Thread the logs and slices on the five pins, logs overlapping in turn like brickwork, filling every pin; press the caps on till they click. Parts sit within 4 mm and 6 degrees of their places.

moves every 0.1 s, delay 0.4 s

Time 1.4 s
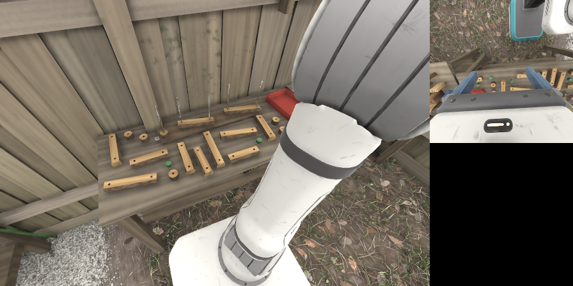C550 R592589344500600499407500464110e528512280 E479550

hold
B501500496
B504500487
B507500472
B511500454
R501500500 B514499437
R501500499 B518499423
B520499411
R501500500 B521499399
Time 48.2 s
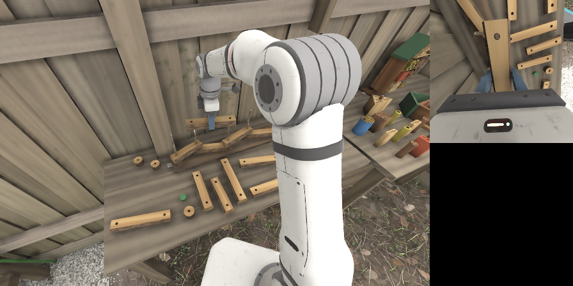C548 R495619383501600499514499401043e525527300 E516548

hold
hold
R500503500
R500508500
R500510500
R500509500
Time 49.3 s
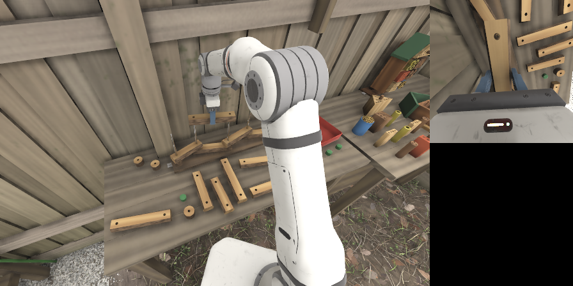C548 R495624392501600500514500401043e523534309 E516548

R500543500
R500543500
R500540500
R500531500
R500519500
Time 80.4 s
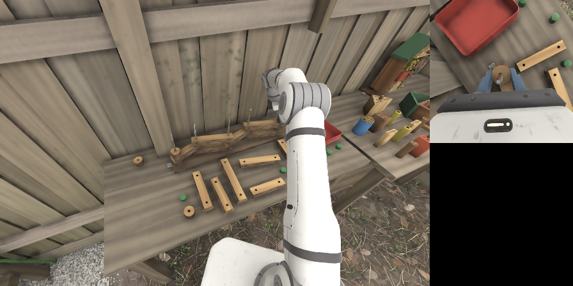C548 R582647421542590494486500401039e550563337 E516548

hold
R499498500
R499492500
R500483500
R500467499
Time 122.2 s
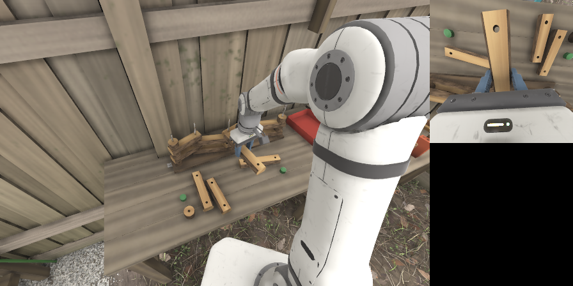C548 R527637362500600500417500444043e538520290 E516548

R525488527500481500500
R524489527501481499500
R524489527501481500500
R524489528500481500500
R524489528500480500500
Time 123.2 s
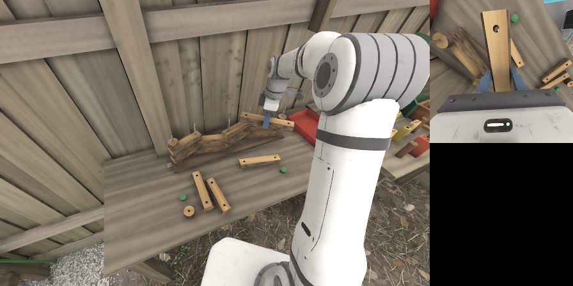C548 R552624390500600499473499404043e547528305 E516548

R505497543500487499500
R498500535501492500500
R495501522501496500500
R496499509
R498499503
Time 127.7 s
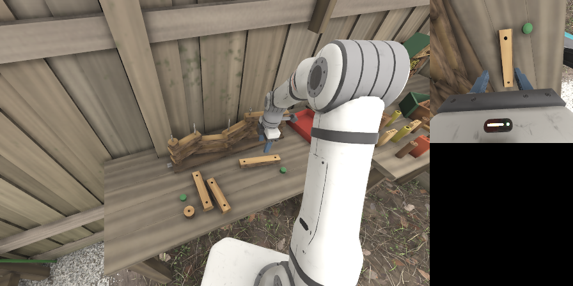C548 R552653378500600500515500401058e547532310 E516548

hold
hold
R500507500
R500515499
R500527499
R500533500
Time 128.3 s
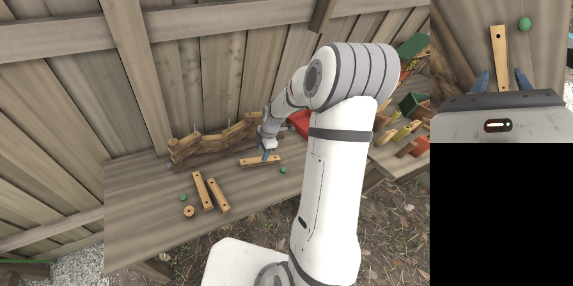C548 R551659375500600499515499401058e547533311 E516548

R500529500
R500519501
R500509500
hold
hold
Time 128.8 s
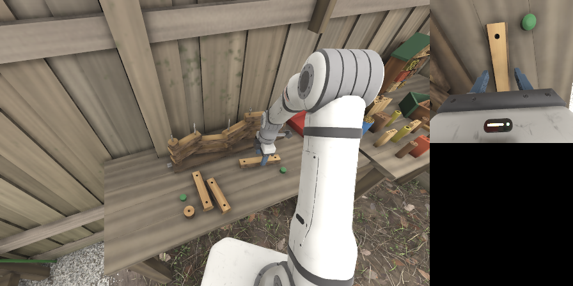C548 R551669375500600499515499401058e548538317 E516548

hold
R500500500500500500473
R500500500
hold
hold
hold
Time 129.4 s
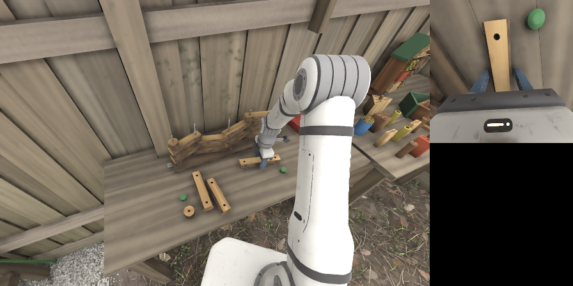C548 R551674375500600499515499401058e548540320 E516548

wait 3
R500493499
R500484499
R500470500
R498459501
R491453501
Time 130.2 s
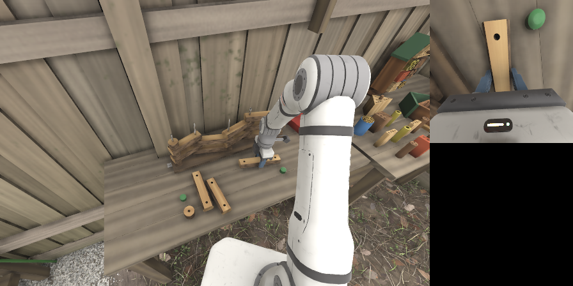C548 R551674375500600499515499401043e548541320 E516548

R482452501
R473455501
R467459502
R462463503
R459466503
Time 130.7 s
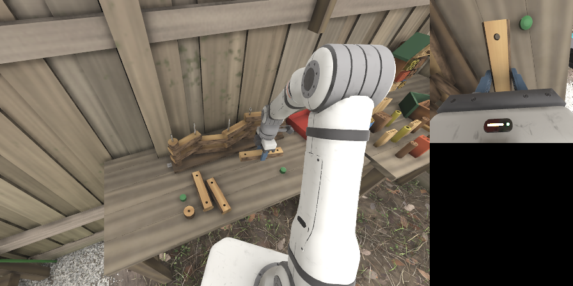C548 R549659375500600500515500401043e546533311 E516548

R457468503
R456470504
R456472506
R455473508500501500500
R455475512
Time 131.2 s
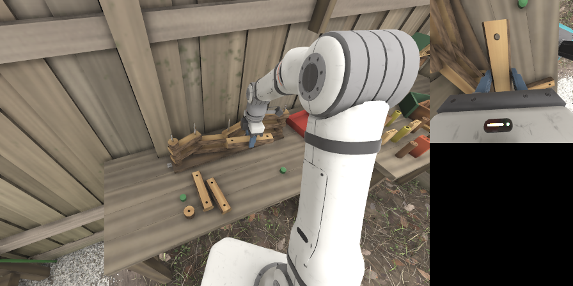C548 R532638376501600500515499401043e539526300 E516548

R456478516
R462485524
R470491529
R481498526
R490501518
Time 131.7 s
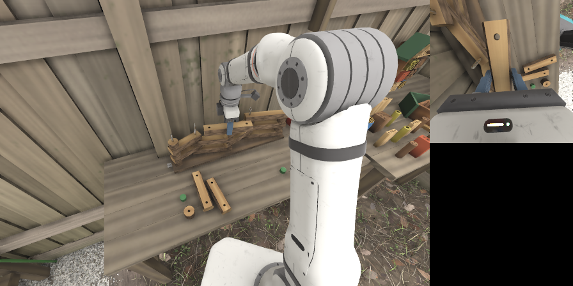C548 R509623380501600500514499401043e531525299 E516548

R496500508
hold
R500499500
hold
hold
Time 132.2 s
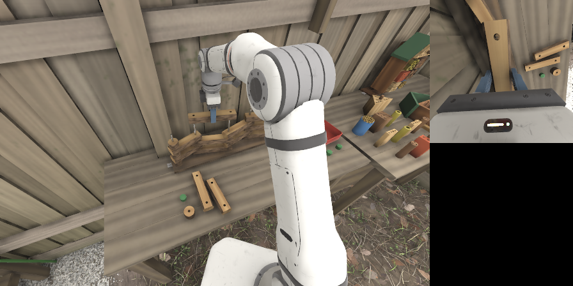C548 R496620391501600499514499401043e524533308 E516548

hold
hold
R501499500
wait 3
R500503500
R500507500
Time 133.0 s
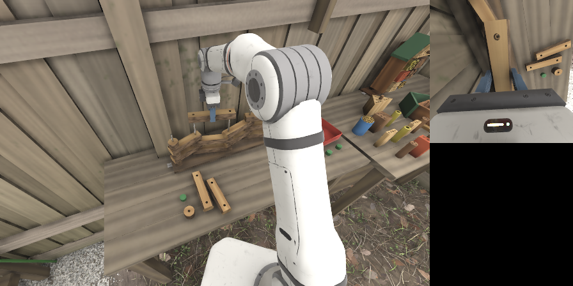C548 R495620392501600499514499401043e524533308 E516548

R500509499
R500509499
R500509499
R500510500
R500515500
R500521500
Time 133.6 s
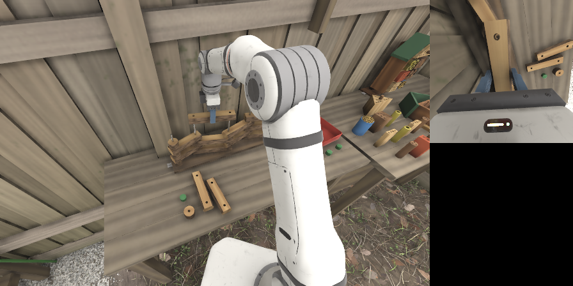C548 R496622392501600500514499401043e524534309 E516548

R500529500
R500532499
R500526500
R500516500
hold
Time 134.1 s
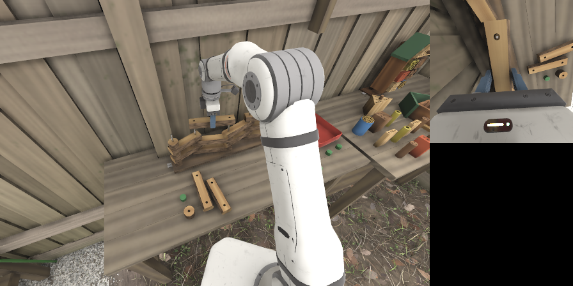C548 R495629392501600500514499401043e523535311 E516548

R500502499
hold
hold
R500500500500500500515
hold
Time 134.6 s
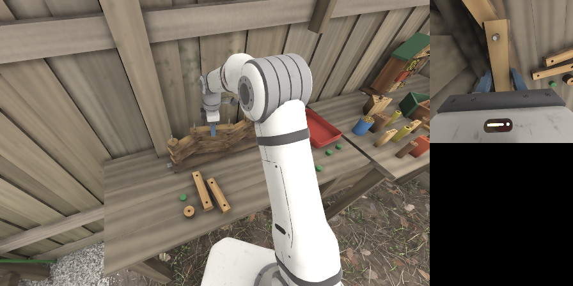C548 R495641392501600499514499401043e522539315 E516548

hold
hold
hold
hold
R500498500
R500492500
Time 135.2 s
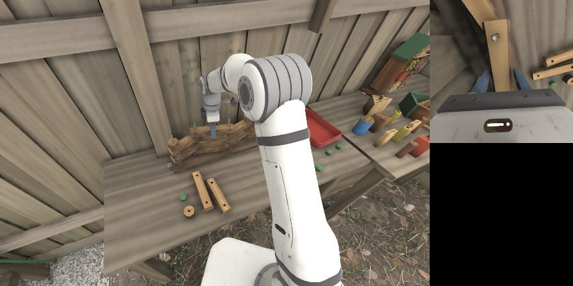C548 R495641392501600500514499401058e522539315 E516548

R500485498
R501478492500501500500
R503475484500503500500
R505479471500509500500
R506488461500514500500
R505497460500518500500
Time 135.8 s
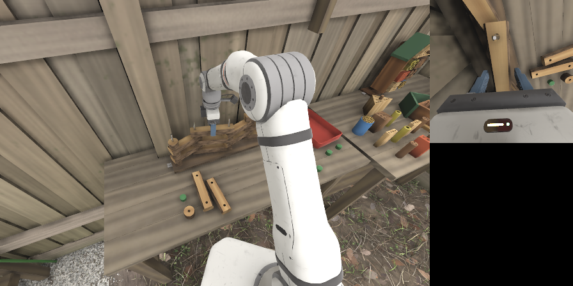C548 R495637392501600500514499401058e522538313 E516548

R505502463500519500500
R505507466500519500500
R505510467499519500500
R505512468499519500500
R504514470500519500500
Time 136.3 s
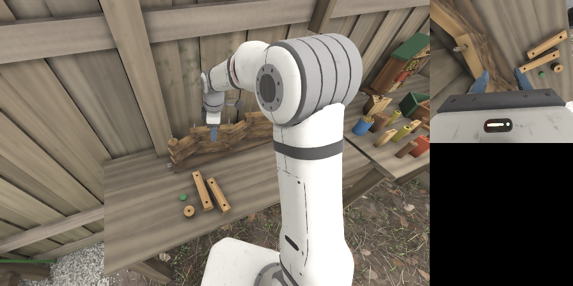C548 R498630376501600500492500400058e525527300 E516548

R504515470500519500500
R504517470500519500500
R505518471500520500500
R505518471500520500500
R504518471499519501500
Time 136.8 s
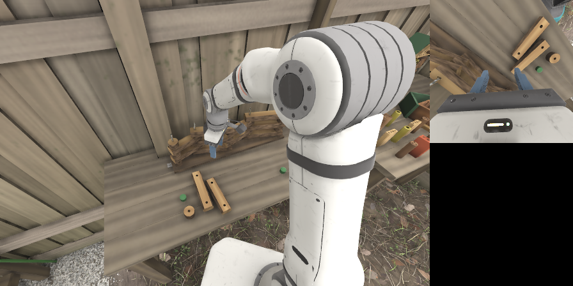C548 R500636359501600500459500409058e528522290 E516548

R504519471499519501500
R504520472500519500500
R504520472500519500500
R504522469500517500500
R505524468500515500500
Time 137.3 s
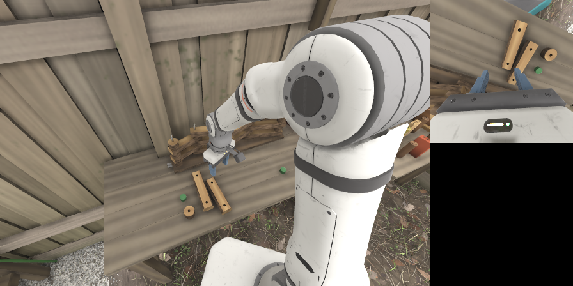C548 R503645344500600500430500429058e529520285 E516548

R504520473500510500500
R503513482
R501506491
hold
hold
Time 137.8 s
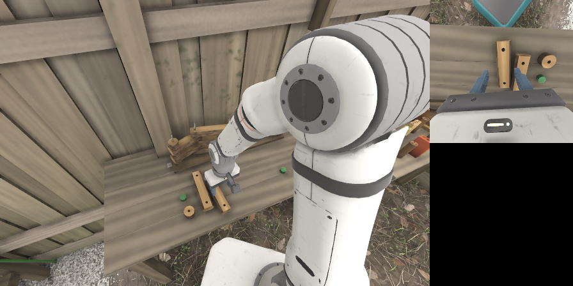C548 R505657328500600500412500453058e527519284 E516548

R500500500
R500501500500500500490
R500507500
R500515500
R500526500
R500532500
R500529500
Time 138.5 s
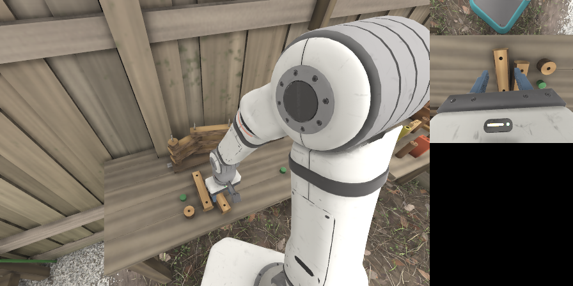C548 R505659325500600500411500455058e526520284 E516548

R500520500500501500500
R500509500
R500503500500500500500
hold
hold
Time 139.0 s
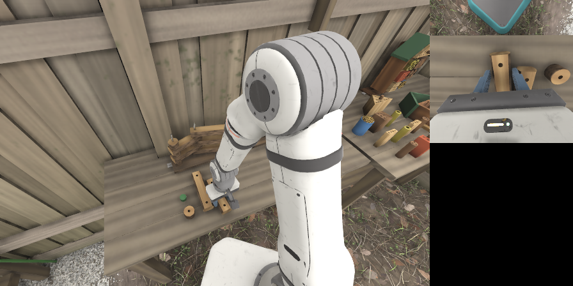C548 R506672324500600500411500455048e520526295 E516548

R500499500500500500483
hold
hold
hold
hold
hold
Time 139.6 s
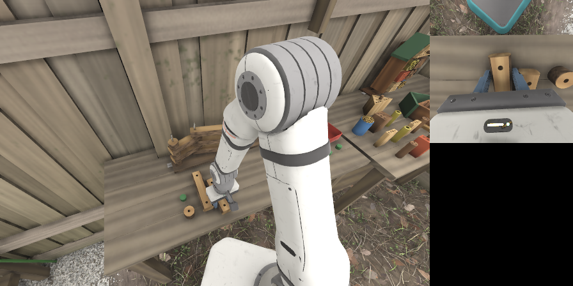C548 R506674325500600500411500455048e519528298 E516548

R500493500
R500484500
R500470500
R500458500
R498450503500501500500
R495448506500503500500
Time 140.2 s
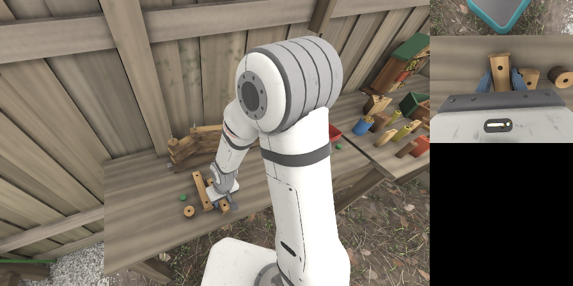C548 R506673325501600500411500455043e520527297 E516548

R490453511500509500500
R486459515500514500500
R485468517500517500500
R484474518500519500500
R484479519500519500500
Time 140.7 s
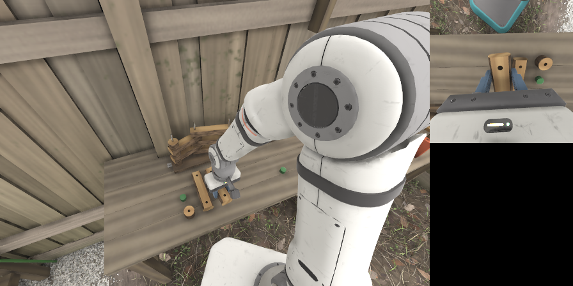C548 R505652326500600500410500457043e529517279 E516548

R482481520500519500500
R482483520500518501500
R481484521500518501500
R481485522500519500500
R480487523500519500500
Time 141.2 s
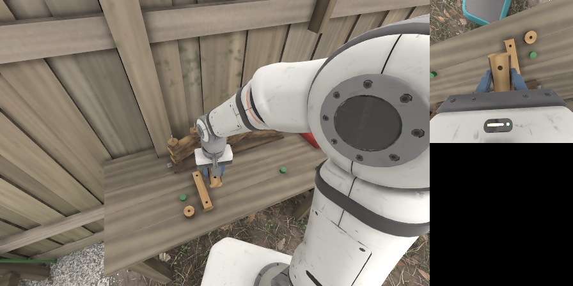C548 R497636335501600500401501486043e531516274 E516548

R479488523501518500500
R480488522501518500500
R480488522500519500500
R480489523500519500500
R479490524500518500500
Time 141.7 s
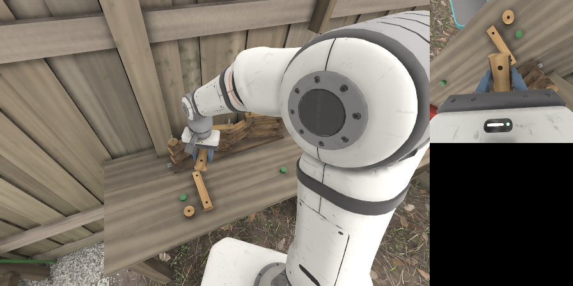C548 R487628346501600499402501519043e527518279 E516548

R479491523501518501500
R479492524501518501500
R478493524500518500500
R475495528500517500500
R473497529501514500500
